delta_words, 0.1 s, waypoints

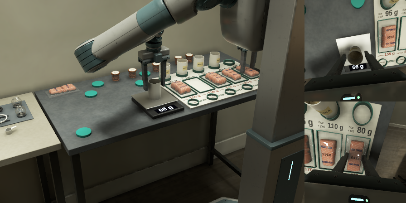R 494 734 1736, 0 100 0, 88 0 48, 55. L 2 668 1414, 0 100 0, 88 0 48, 76. Base. Camera 761, -1 47 88, 100 1 0

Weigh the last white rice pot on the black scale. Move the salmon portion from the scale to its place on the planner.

R down 1 ccw 1 close 24 L right 0 tipaway 0 B500500500
